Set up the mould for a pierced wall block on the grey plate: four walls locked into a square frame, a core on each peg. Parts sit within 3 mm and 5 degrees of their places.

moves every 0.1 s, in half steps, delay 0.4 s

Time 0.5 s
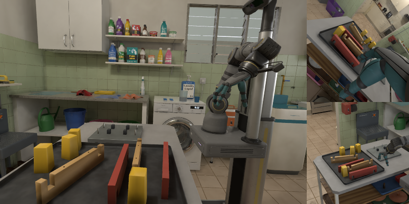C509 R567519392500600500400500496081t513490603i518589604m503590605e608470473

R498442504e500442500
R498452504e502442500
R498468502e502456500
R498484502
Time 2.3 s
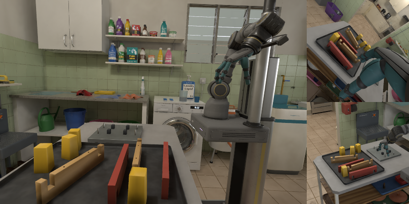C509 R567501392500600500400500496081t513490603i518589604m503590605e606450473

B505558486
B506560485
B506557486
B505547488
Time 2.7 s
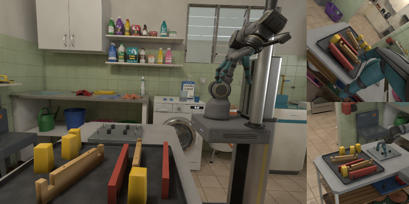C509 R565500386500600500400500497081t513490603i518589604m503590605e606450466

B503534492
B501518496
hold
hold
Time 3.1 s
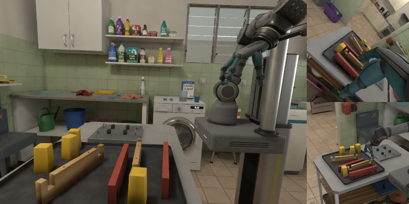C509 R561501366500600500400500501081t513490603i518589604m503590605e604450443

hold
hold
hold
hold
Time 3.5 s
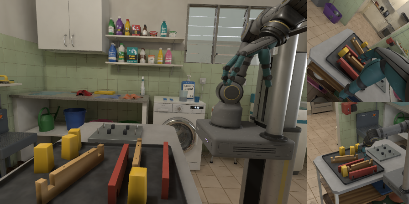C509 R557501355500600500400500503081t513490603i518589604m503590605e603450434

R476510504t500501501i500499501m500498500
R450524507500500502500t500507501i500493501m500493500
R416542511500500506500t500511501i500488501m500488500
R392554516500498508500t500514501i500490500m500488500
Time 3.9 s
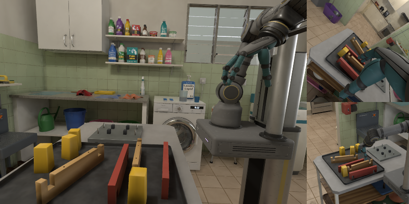C509 R558501355500600500400500503081t513490603i518589604m503590605e603450434

R370566520500498512500t500513500i500494499m500488500
R354574528500498514500t500512500i500493499m500488500
R349580536498498516500t500512500i500490500m500488500
R347584546498498516500t500506500i500489500m500495500
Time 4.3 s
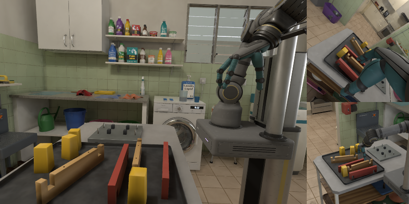C509 R552504356499600500400499503074t513496604i518581607m503583605e602451433

R351586560498498518500t500504500i500496500m500495500e483518442
R355586574498498520500t500499500i500498500m500499500e475520442
R365586590500498520500t500503499i500498499m500497499e469518448
R376584604498496520500t500501500i500497500m500498500e469522448
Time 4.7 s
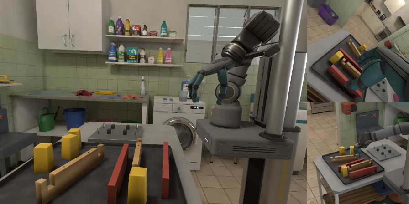C509 R532514359493600501400493502046t513511605i518571606m503568605e601452426

R388588612498496518500t500503500i500497500e471532436
R400592612498496516500t500507499i500495499m500497499e475552416
R421600593500498512500t500502500i500498500m500499500
R445606569500498510500t500499500i500501500m500501500
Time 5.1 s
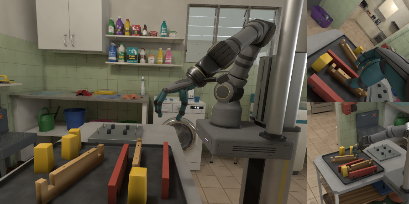C509 R509528368483599501401483501038t513514605i518565605m503564605e598455418

R469602540500500508500m500501501
R484588522
R494560510498500504500
R498532506
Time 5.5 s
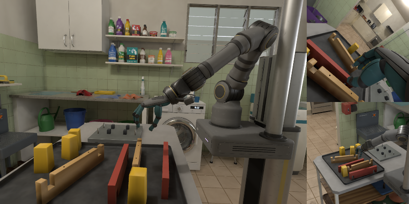C509 R494539383475597500403475499030t513519604i518561605m503562605e593461407

hold
hold
hold
hold
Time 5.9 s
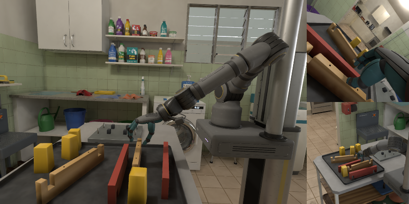C509 R488554389472596500404472499033t513516604i518562605m503563605e592475393

hold
hold
R498498504
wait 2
R496518504
R494536502
R492550502
R494554500
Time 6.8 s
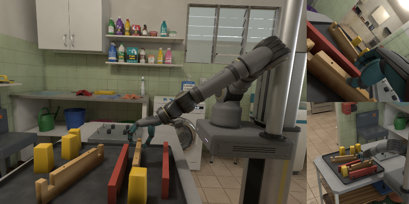C509 R488557389471596499404471499034t513516604i518563605m503562605e593477391

R496548502
R498542502
R500528504
hold
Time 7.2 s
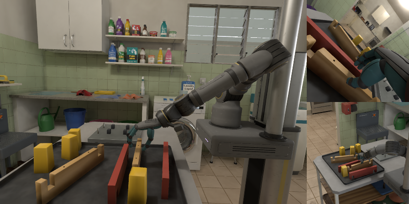C509 R488561390471596499404471499034t513516604i518563605m503562605e592481389

R500506502
hold
hold
hold
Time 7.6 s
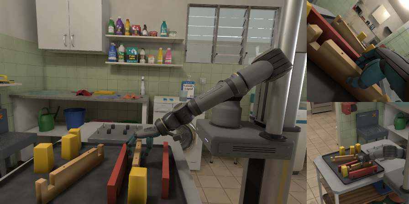C509 R487568390471596499404471499034t513516604i518563605m503562605e591488386

Rt500506501i501497501m500497501
Rt500505501m499497501
Rt500505501i501497501m499496501
Rt500507500i500497500m500496501
Rt501508500i500497501
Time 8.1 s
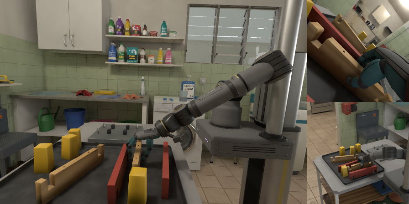C509 R488569390471596499404471499034t513516604i518563605m503562605e591489385

Rt500509499i500497500m500496500
Rt500511498i500497500m500495500
Rt500511497i500497500
Rt500511497i500497500m500495499
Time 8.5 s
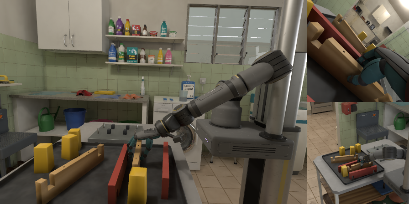C509 R488569390471596499404471499024t513522605i519559606m503558607e591489385

Rt499511497m500494499
Rt499511497
Rt499511497i500497500
Rm501494498
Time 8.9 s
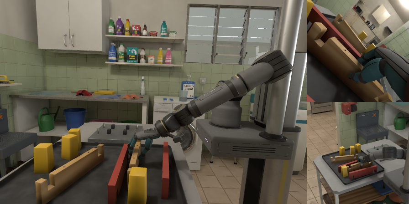C509 R488569390471596499404471499015t513529605i519557607m503556608e591489385

hold
R498496502
R498480502
R498458504
R498430504
R498408504
R492386508500500502500
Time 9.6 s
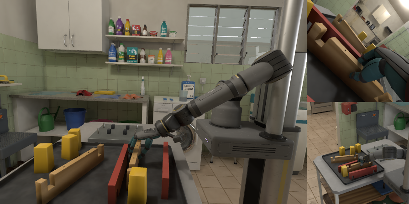C509 R488569390471596499404471499014t512530605i519558608m503556609e591488385

R482376518500500504500
R455390547500500508500
R427418575500500512500
R401452600500500516500e434508493
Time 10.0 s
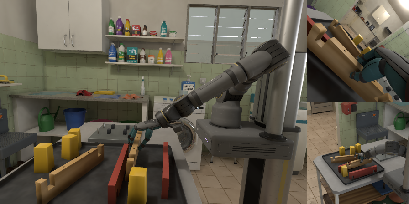C509 R487558390471596499404471499014t512530605i519557608m503556609e591480389

R390474610500500518500e416540471
R388490618500500518500
R390496622498500518500
R394500628498500514500
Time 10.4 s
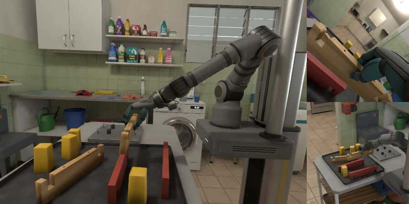C509 R480542397467594499406467499014t512530605i519558608m503556609e589467399

R398500632498500510500
R404500637e375532542
R410500641500498500500
R420500647500498494500
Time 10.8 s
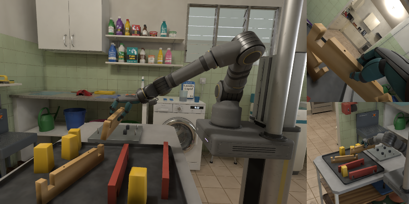C509 R465540412459591500409459499014t512530605i519557608m503556609e575473395

R426500651500498490500
R434498655500500486500
R438500655500500482500
R444506649500500482500
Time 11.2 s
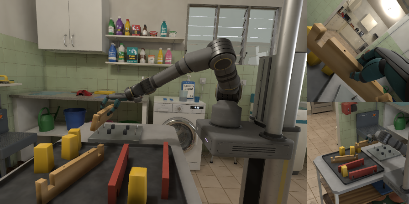C509 R448540434456590499410456498014t512530605i519557608m503556609e556479400

R450516639500500482500
R462536613500500486500
R471552584
R483562550
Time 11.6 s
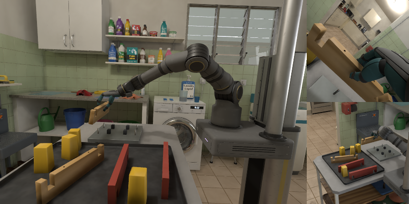C509 R438541457463593499407463498014t512530605i519557608m503556609e540480415

R490560526500500498500
R496542510
hold
hold
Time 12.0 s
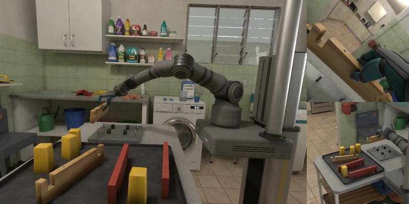C509 R432546474471596499404471498014t512530605i519558608m503556609e530488430

hold
R502500500
hold
hold
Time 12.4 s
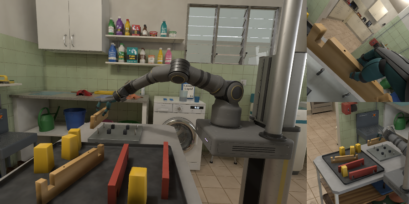C509 R431553477471596499404471497014t512530605i519558608m503556609e527493433

R500504502498500496500
R498508502498500490500
R500514502498500486500
R500516502498500486500
R502516500498500490500
R500514500500500494500
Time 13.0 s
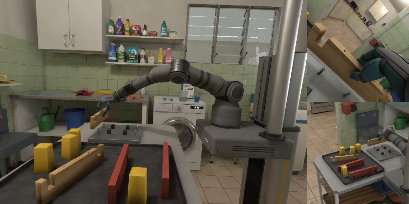C509 R431553476472596499404472498014t512530605i519558608m503556609e527493433

R500516502
R500518502
R500520502
R502522500
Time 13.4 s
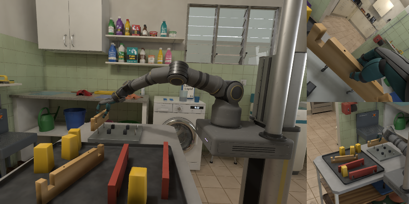C509 R431556477479598498402479498014t512530605i519558608m503556609e526495434

R502528502
R502530500
R500528502
R500522500
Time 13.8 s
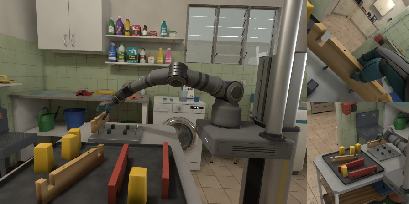C509 R431559477479598498402479498014t512530605i519558608m503556609e525496435

R500514502
hold
hold
hold
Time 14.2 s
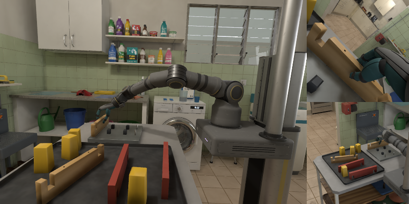C509 R431563477479598498402479498014t512530605i519558608m503556609e525498435

Rt498495499i500506500m500505500
Rt499497499i499504500m500504499
Rt500498499
R500500500t500494500i500505500m500505500
Rt499493500i500503499m500504499
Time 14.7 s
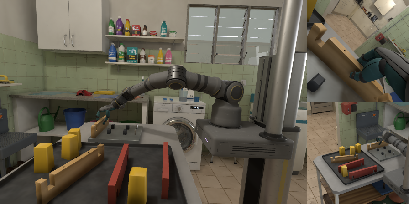C509 R431565476479598498402479498014t512530605i519558608m503556609e525500435

Rt498494500i500503499
Ri499503499m500503499
Rt499499500m500503499
Ri500503499m500503499
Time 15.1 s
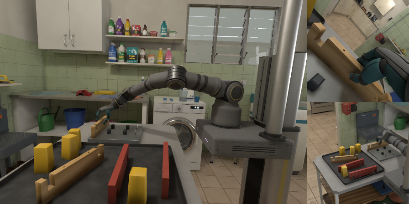C509 R431565477479598498402479498020t511528604i518562608m503560608e525500435

Ri500503499m500503499
Ri500501499
hold
hold
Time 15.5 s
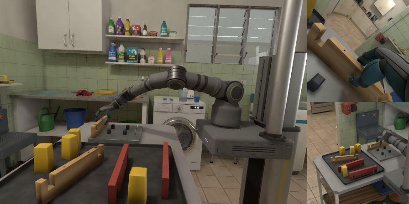C509 R431565477479598498402479498032t510521604i518566607m503565607e525500435

hold
hold
R502500500
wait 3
R500474502
R502448500
R504416490498502500500
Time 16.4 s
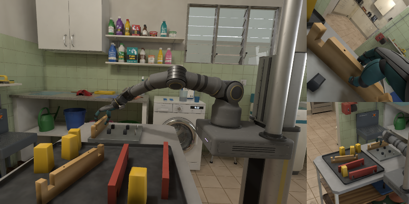C509 R431565476479598498402479498034t510521604i518568605m503568606e525500435

R510402470
R523412430496506506500
R536436389496508512500
R548464355494512524500
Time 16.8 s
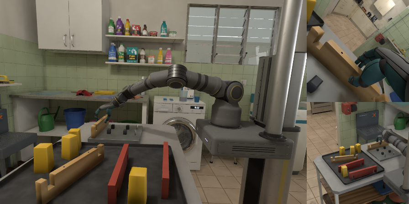C509 R431561477479598498402479498034t510521604i518568605m503568606e525498435

R556486339492516532500
R557500333493518538500
R555504333493522540500
R547504333495522536500
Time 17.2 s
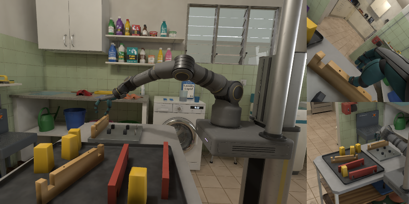C509 R434548466475597497403475501034t510521604i518568605m503568606e530489426

R537502331492522528500
R525500328490520512500
R513500326488520498500
R503502326486516480500
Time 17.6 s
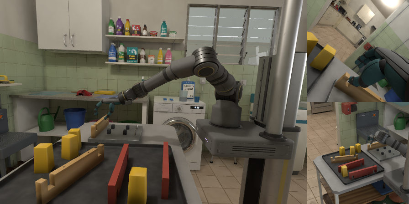C509 R442547440456590497411457511034t510521604i518568605m503568606e545485406

R495502328484514468500
R487498330481510462500
R484494336479508462500
R486502352481506466500e443508535
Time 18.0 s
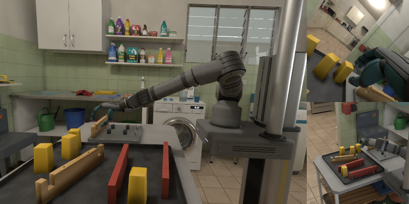C509 R446547413450586498416452523034t510521604i518568605m503568606e560490391

R490520376484504474500e452540511
R495544414490504482500e466560491
R497556448e482560482
R498546478496502496500e494544484
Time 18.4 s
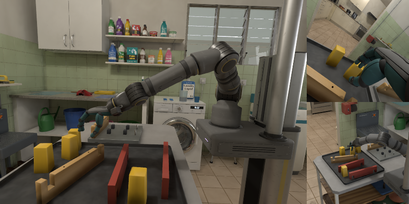C509 R445549390464593493411468531034t510521604i518568605m503568606e556481398

R500526494
hold
hold
R500500502
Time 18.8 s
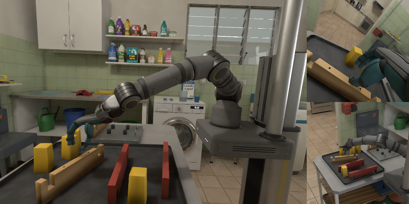C509 R444555373475596488409481536034t510521604i518568605m503568606e550488398

hold
hold
hold
hold
R498498502
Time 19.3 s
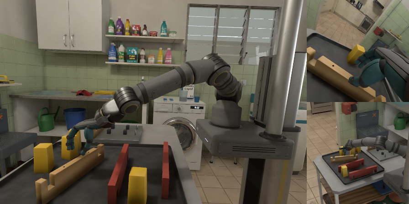C509 R444557372475596487409482536034t510521604i518568605m503568606e550491397

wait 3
R500518504
R502536504
R502552502
R500554502
R500550502
R500542502
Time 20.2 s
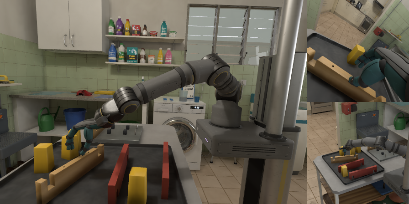C509 R444557372475596487409482536034t510521604i518568605m503568606e550492397

R500526502
hold
R500504502
hold
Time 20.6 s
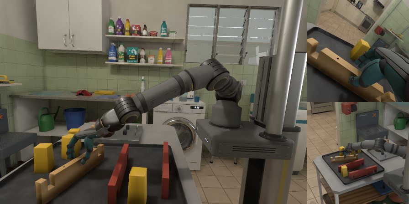C509 R444565372476596487409482536034t510521604i518568605m503568606e549496396

hold
hold
Rt500506500i500494500m500494500
Ri501497501m500497501
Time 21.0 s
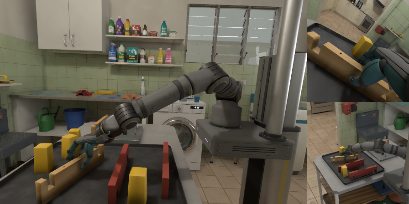C509 R444569372475596487409482536034t510521604i518568605m503568606e549499395

Rt500506500i502497501m500497501
Rt500506500i501497501m500497501
Rt501507500
Rt501507499i500497500m500497501
Rt502509498i500497500m500496501
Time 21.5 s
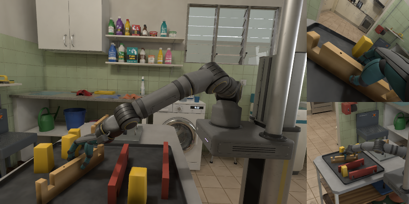C509 R444569372475596487409482536029t510523604i518565605m503565606e549499395

Rt502510498i500497501
Rt502511497i500497500m500495500
hold
Rt502508497i500497500m499494499
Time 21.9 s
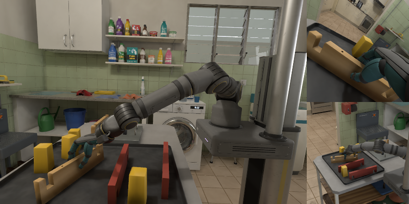C509 R444569372475596487409482536018t510531604i519562607m503562607e549499395

Rt501506498
Rt501504499
Rt501503499
R500496502
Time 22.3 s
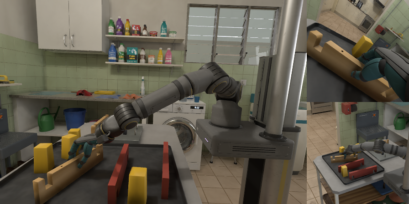C509 R444569372475596487409482536014t511534604i519562607m503561609e549499395

R500480502
R500458502t500501500
R500428502t500502499i500498500
R500404504i500497500
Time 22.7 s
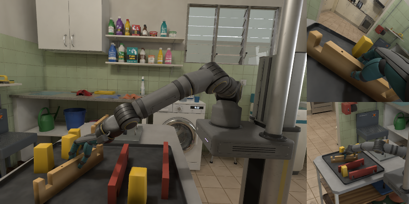C509 R444569372475596487409482536014t511533605i519561608m502560609e549499395

R504382514502500504500t500502499e528440504
R510372532502502508500t500504499
R521392570506500516500
R532420608506500522500t500501500
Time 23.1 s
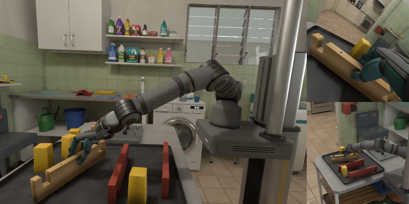C509 R444564372475596487409482536015t511531605i519560608m502558608e549496396

R542458641510498530500t500499500
R546480657511496534500
R550494663511494534500
R553498665511492534500
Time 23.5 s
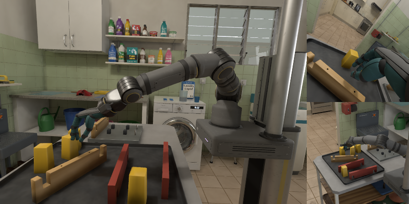C509 R445546376472595488409478536009t511534604i519558608m502555607e555485397

R555500665508490528500
R557500665506488520500
R557500665502486510500e473450552
R558502663500482498500e459434581
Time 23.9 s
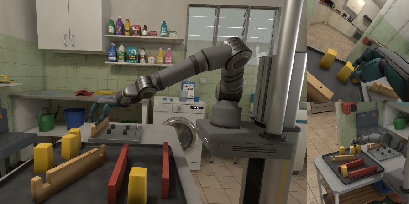C509 R451541398457590492414461533010t511533604i519557608m502555607e566478395

R560500661498480488500e454426605
R562500659496476478500e454428617
R564500657496476470500e460436623
R566500655495476464500e462452619
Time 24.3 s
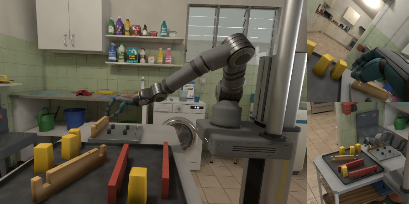C509 R459541423446584492418449526010t511533604i519557608m502555607e567474398

R564506649497478464500
R560516639497480466500
R550536615500484472500
R539554587500488478500
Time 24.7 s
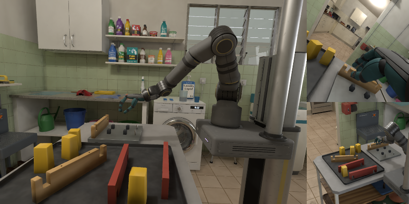C509 R468541448454588486412456516010t511533604i519557608m502555607e560463414

R525564554
R514560528
R506544512
R502524504
